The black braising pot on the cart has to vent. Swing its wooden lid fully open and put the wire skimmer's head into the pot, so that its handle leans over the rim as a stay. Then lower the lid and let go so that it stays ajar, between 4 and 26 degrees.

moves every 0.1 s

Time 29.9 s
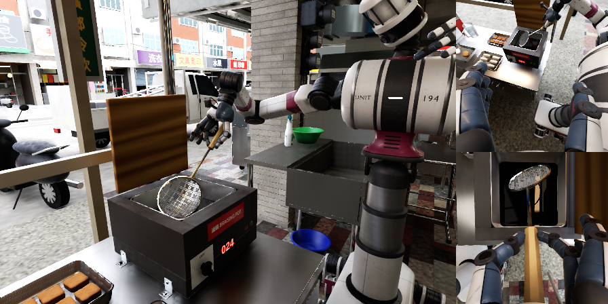C514 R486553480470589467417492555014t500482644i523578645m500514645r477578645e533534565 L617483413422557526536508593126t500576645i523426647m500426647r477426647e731477368

R500542499497500503500
R499539499497500503500
R498535498496500503500m500467481
R498530497496500503500e515516504
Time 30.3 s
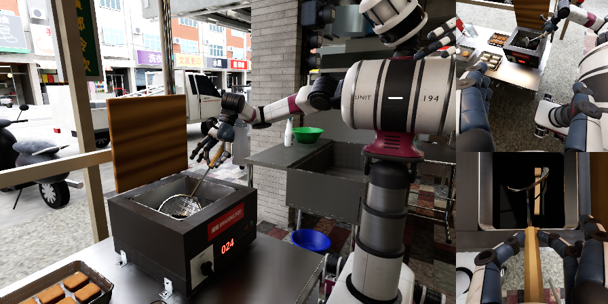C514 R486568479467587464417491555014t500482644i523578645m500514645r477578645e540541568 L617483413422557526536508593126t500576645i523426647m500426647r477426647e731477368

R498525497496500503500
R499519498497500503500
R499514499498500502500
R499509499498500501500
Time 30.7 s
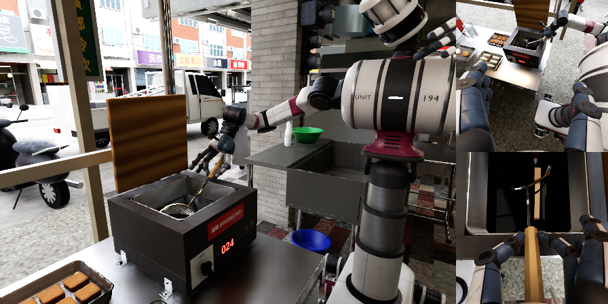C514 R485579478463584460417491556014t500482644i523578645m500514645r477578645e544546569 L617483413422557526536508593126t500576645i523426647m500426647r477426647e731477368

R499506499
R500503500
hold
hold
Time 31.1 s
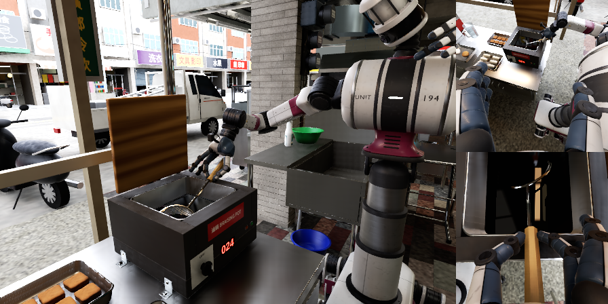C514 R485580477463583459417491556014t500482644i523578645m500514645r477578645e545546570 L617483413422557526536508593126t500576645i523426647m500426647r477426647e731477368

R500501500t500511496m500482492
Rt500501500m500499500
Rt500498500m500501500
Rt500497500m500502500
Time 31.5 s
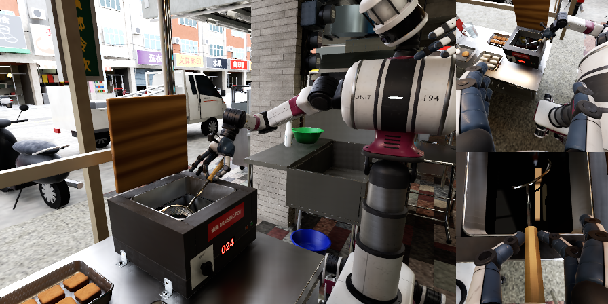C514 R485580477463583459417491556017t500481644i523578645m500516646r477578645e545546570 L617483413422557526536508593126t500576645i523426647m500426647r477426647e731477368

Rt500496500m500503500
Rt500492500i500507496m500509500r500507496
Rt500492500i500514492m500509500r500514492
Rt500495500i500514492r500516491
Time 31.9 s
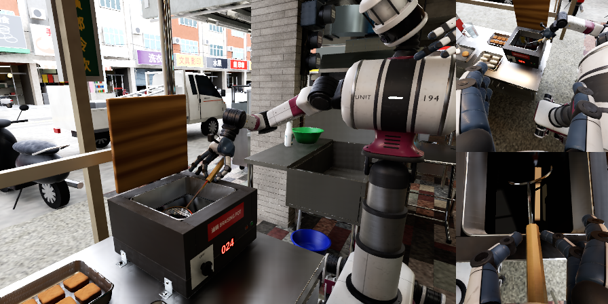C514 R485580477463583459417491556030t500474644i523583642m500523646r477584642e545546570 L617483413422557526536508593126t500576645i523426647m500426647r477426647e731477368

Ri500513491r500515490
Ri500511492r500511491
Ri500509493r500505496
Rt500500501i500507495r500506495
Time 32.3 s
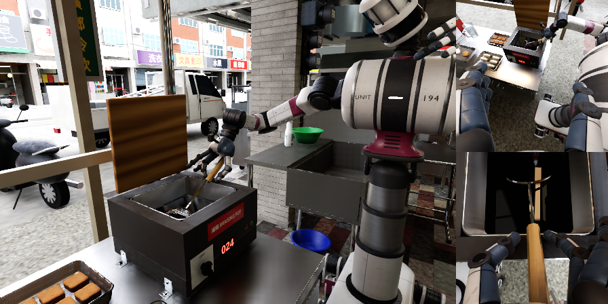C514 R485580477463583459417491556036t500472644i523598632m500526646r477597634e545546570 L617483413422557526536508593126t500576645i523426647m500426647r477426647e731477368

Ri500504497
hold
Rr500502498
R500498500t500496500m500505501
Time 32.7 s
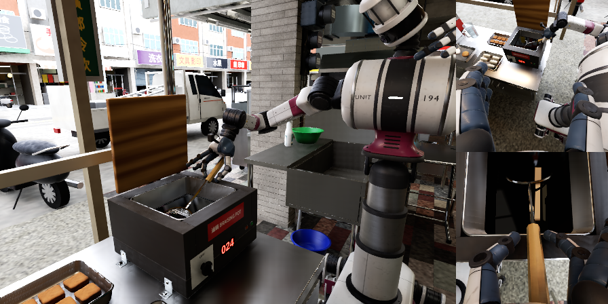C514 R485580477463583459417491556036t500472645i523602630m500526646r477602630e545546570 L617483413422557526536508593126t500576645i523426647m500426647r477426647e731477368

R501489499t500492500m500508501
R502478499r500502498
R504466500e493495498
R507457502500501500500e492495497
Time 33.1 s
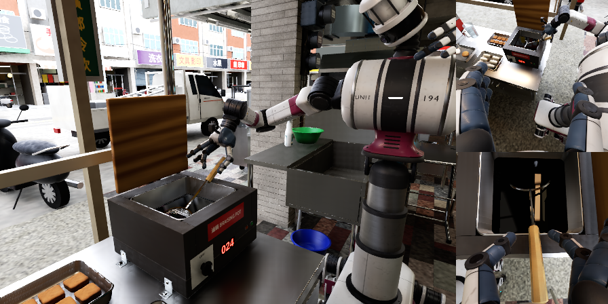C514 R486569477463583459418491556050t500465645i523602630m500533647r477601631e543545569 L617483413422557526536508593126t500576645i523426647m500426647r477426647e731477368

R511453507e494496498
R513452512499502500500
R514453517499502499500
R513454521499502499500
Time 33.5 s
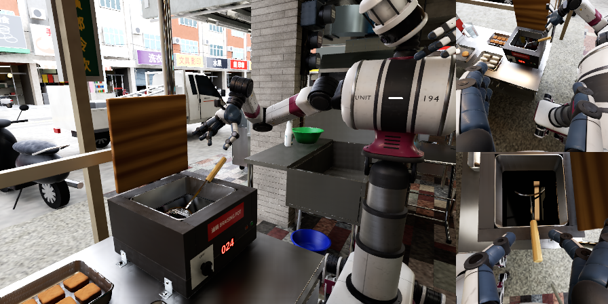C514 R492549483462583459419492558051t500465645i523602630m500533647r477601631e541543569 L617483413422557526536508593126t500576645i523426647m500426647r477426647e731477368

R504456525499502499500
R492459528498501498500
R479464529498501498500e494486502
R471469530498500498500e493482502
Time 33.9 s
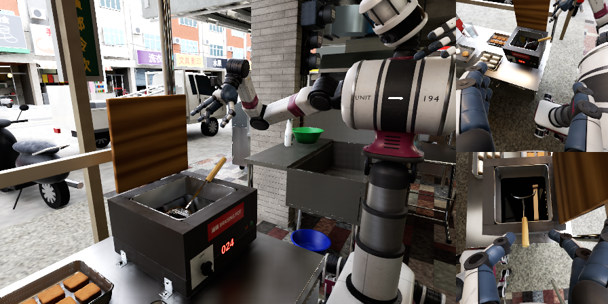C514 R487532495463582457420495560051t500465645i523602630m500533647r477601631e540540569 L617483413422556526536508593126t500576645i523426647m500426647r477426647e731477368

R467472530499500498500
R465472528499500499500
R461473520498501499500
R459476510498501499500
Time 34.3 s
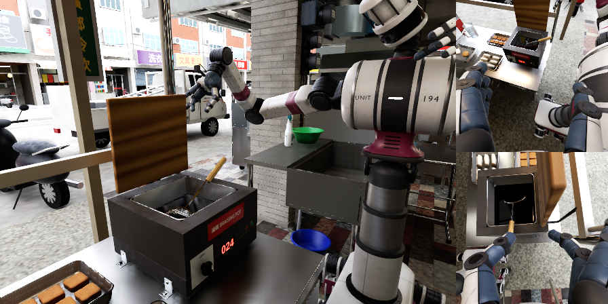C514 R472521505466582454420500560051t500465645i523602630m500533647r477601631e534533567 L617483413422556526536508593126t500576645i523426647m500426647r477426647e731477368

R461482492
R466488478
R472494472
R478497473
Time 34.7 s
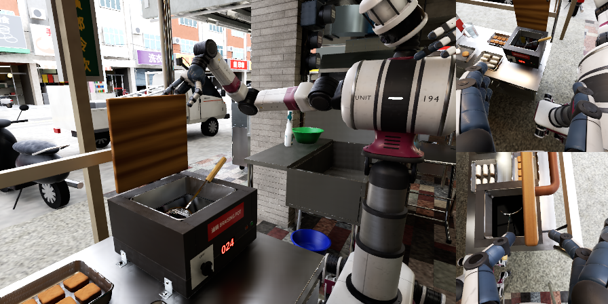C514 R460516498466582454420500560051t500465645i523602630m500533647r477601631e526521562 L617483413422556526536508593126t500576645i523426647m500426647r477426647e731477368

R485499479
R489499485
R494500492
hold
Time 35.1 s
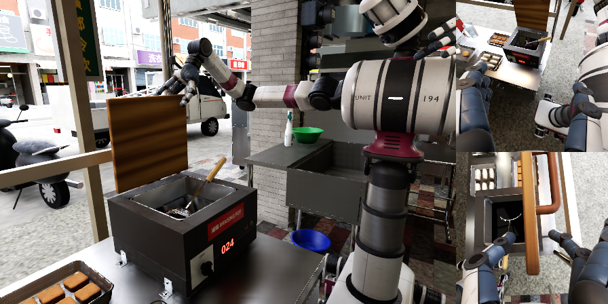C514 R455515492465582454420500560051t500465645i523602630m500533647r477601631e523516559 L617483413422557526536508593126t500576645i523426647m500426647r477426647e731477368

R500501500500500500500
hold
R500500500
R503500498
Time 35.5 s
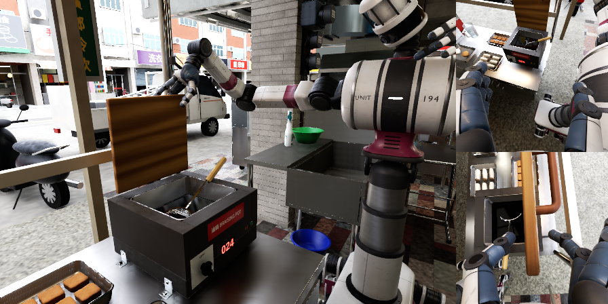C514 R455516492466582454420500560051t500465645i523602630m500533647r477601631e523516559 L617483413422557526536508593126t500576645i523426647m500426647r477426647e731477368

R509500494
R515501489
R519501486500500499500
R524503483
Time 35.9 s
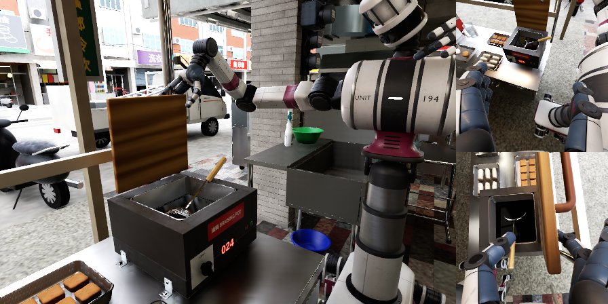C514 R461516487465582454420500560059t500465645i523602630m500541647r477601631e523517560 L617483413422557526536508593126t500576645i523426647m500426647r477426647e731477368

R529505478499500497500m500494499
R534508474498499496500m500490499
R538512472498499494500m500488499
R538517472498499494500m500487499
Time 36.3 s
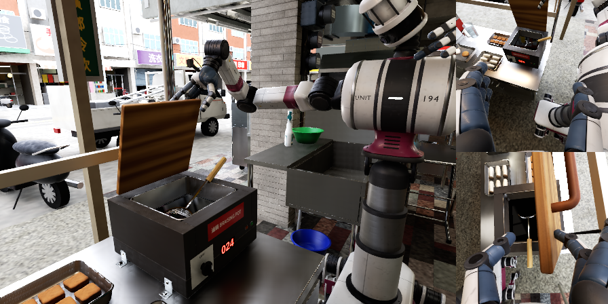C514 R475520476470583453420505560058t500465645i523602630m500540647r477601631e524518560 L617483413422557526536508593126t500576645i523426647m500426647r477426647e731477368

R537522472497499493500m500486499
R536526474497500494500m500487498
R534528475498500495500m500488498
R531531477
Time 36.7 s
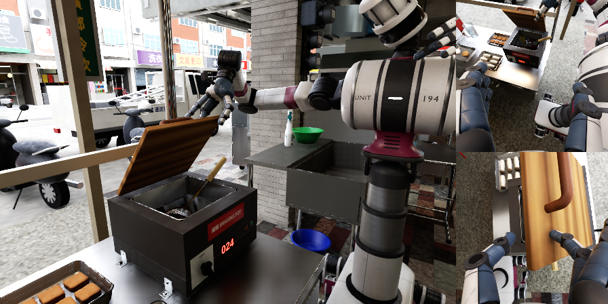C514 R488529467475583451421512560052t500465645i523602630m500535646r477601631e525520561 L617483413422557526536508593126t500576645i523426647m500426647r477426647e731477368

R529535479500499498500
R526537481501499499500
R522537484m500493499
R517534487501499500500
